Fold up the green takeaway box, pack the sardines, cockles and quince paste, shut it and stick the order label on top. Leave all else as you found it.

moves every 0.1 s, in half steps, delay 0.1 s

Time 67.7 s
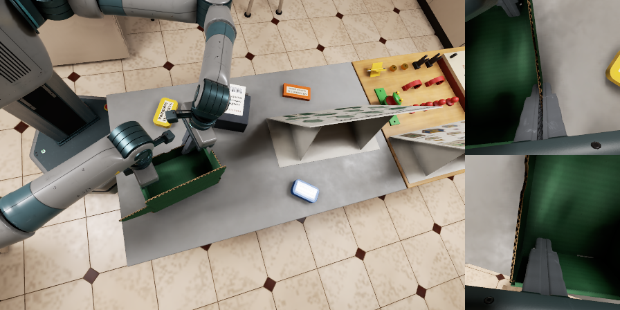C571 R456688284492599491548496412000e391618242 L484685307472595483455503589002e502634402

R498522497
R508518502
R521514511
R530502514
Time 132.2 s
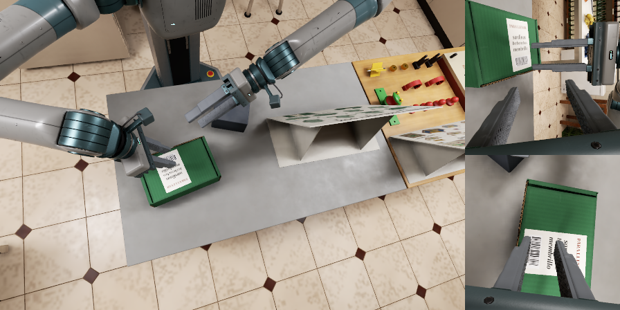C571 R474663294541590511539493408037e367618315 L493645316423547457459412477070e607579393

R403432459
R406438460 L502496506500500500500
R431452473
hold
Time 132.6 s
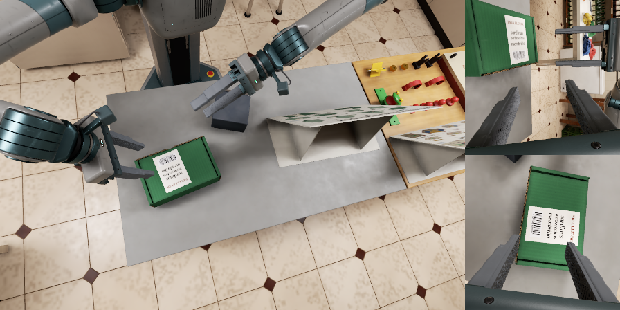C571 R460652288542590511539493408070e360616320 L495641320423547457459412477070e610578398

R483486496 L502498503
R496494500
hold
hold
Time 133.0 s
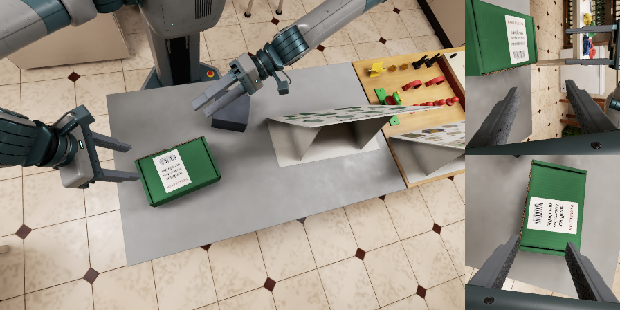C571 R455649286542590511539493408070e359616321 L495641321423547457459412477070e610577398

hold
hold
hold
hold
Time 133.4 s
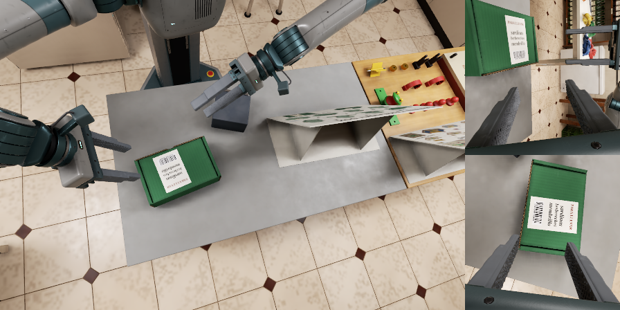C571 R455649286542590511539493408070e359616321 L495641321423547457459412477070e610578398

hold
hold
hold
